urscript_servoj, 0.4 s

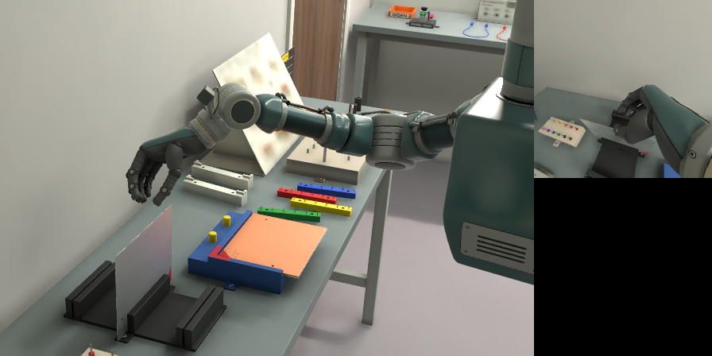R joints 56 27 -52 90 60 -55 51, 633 58 228, -9 64 -76, 99 16 2, 24, tips 15 27 124, 21 66 125, 4 66 125, -13 67 122, -27 68 109. Torso joints 736. Base. Camera -92 982 815, 43 -80 -43, -87 -49 4
servoj([0.9825, 0.4719, -0.8999, 1.5667, 1.0555, -0.9622, 0.8930])
rq_move(192)
set_thumb([0.015, 0.027, 0.124])
set_index([0.021, 0.066, 0.125])
set_middle([0.004, 0.066, 0.125])
set_ring([-0.013, 0.067, 0.122])
set_little([-0.027, 0.068, 0.109])
set_torso([0.736])
set_base([0.000, 0.000, 0.0000])

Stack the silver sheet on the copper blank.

servoj([0.9521, 0.4414, -0.9209, 1.5489, 1.0061, -0.9349, 0.9041])
set_base([0.000, 0.000, 0.0002])
